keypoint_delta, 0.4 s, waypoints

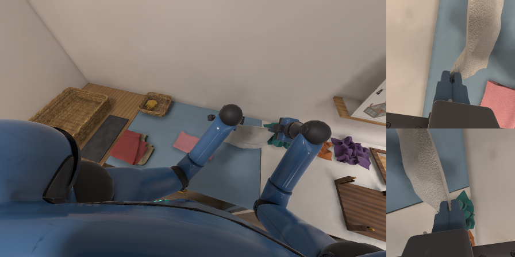R 375 547 363, -1 81 59, 21 -57 79, 4. L 199 547 412, 32 81 50, -22 57 -79, 5. Base. Camera 1589, 0 83 56, 100 0 0

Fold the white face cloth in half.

R500486499499503497501497504 L499485500499503496501497503 B500500500
